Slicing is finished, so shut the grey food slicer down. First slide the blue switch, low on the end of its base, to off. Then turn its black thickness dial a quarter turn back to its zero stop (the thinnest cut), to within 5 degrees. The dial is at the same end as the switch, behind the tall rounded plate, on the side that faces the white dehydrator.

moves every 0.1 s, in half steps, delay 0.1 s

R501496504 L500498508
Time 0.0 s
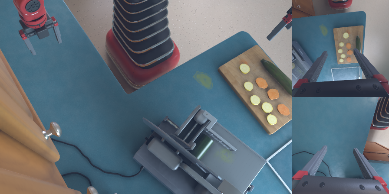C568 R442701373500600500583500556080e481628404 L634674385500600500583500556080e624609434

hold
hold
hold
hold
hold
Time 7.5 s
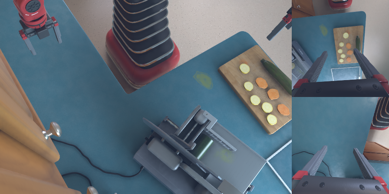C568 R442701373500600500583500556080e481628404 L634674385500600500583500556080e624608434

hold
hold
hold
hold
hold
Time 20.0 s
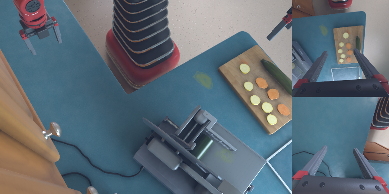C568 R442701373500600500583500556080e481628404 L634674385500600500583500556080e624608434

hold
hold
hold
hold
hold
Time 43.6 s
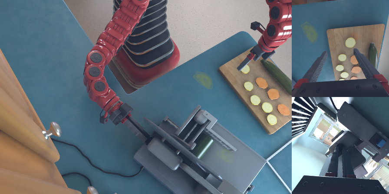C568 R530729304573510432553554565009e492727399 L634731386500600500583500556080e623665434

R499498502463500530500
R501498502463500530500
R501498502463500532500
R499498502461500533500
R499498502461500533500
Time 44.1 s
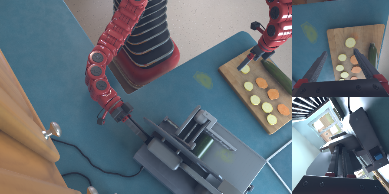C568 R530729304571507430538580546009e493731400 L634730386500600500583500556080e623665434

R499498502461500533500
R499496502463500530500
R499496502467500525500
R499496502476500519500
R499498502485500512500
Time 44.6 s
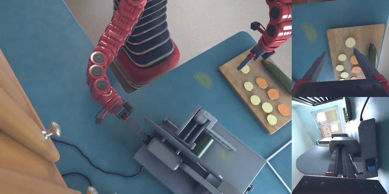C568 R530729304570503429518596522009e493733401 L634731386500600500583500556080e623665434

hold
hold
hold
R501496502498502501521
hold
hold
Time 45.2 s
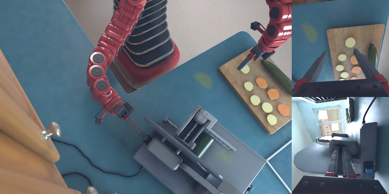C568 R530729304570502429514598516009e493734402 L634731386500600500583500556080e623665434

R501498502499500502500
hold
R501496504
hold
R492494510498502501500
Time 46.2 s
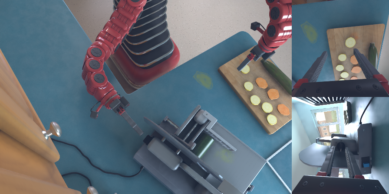C568 R524728309569509428510597521030e490735405 L634731385500600500583500556080e623665434

R429444545530502511500
R443452534525502508500
R468468521516500504500
hold
hold
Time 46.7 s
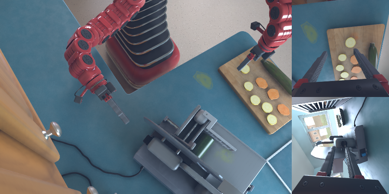C568 R512719316566526430505592538030e480722408 L634731386500600500583500556080e623665434

hold
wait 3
R501494502
hold
hold
hold
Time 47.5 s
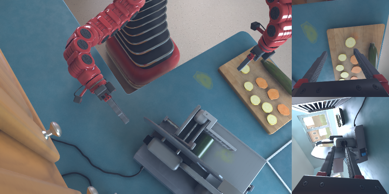C568 R512719316567526430505592539030e480721408 L634731385500600500583500556080e623665434

hold
hold
hold
hold
hold
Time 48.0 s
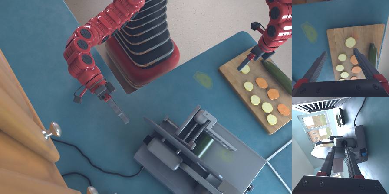C568 R512719316567526430505592539030e480721408 L634731385500600500583500556080e623665434

hold
hold
hold
hold
hold
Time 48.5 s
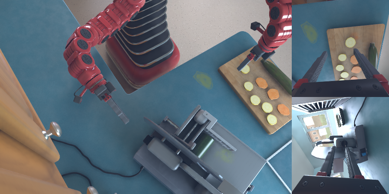C568 R512719316567526430505592539030e480721408 L634731385500600500583500556080e623665434

done
